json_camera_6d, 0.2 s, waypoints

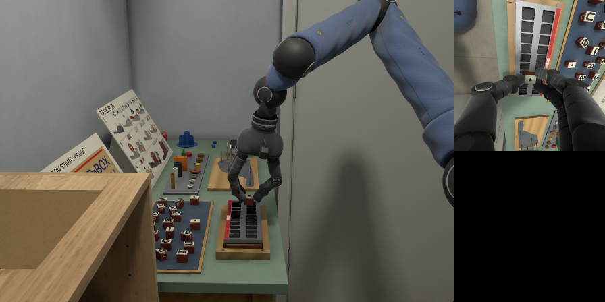R 60 106 1089, -15 92 37, -99 -15 -3, 17, tips 0 -20 176, 15 20 178, -15 20 178. Base. Camera 523, -1 -96 -29
{"arm": {"position": [0.060, 0.106, 1.089], "rotation": [-0.032, 0.373, -0.927, -0.988, -0.151, -0.027], "gripper": 0.017, "thumb": [0.000, -0.020, 0.176], "index": [0.015, 0.020, 0.178], "middle": [-0.015, 0.020, 0.178]}, "base": [0.000, 0.000, 0.000]}

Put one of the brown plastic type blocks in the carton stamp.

{"arm": {"position": [0.069, 0.112, 1.082], "rotation": [-0.042, 0.376, -0.926, -0.987, -0.157, -0.019], "gripper": 0.002, "thumb": [0.000, -0.013, 0.174], "index": [0.015, 0.014, 0.176], "middle": [-0.015, 0.014, 0.176]}, "base": [0.000, 0.000, 0.000]}
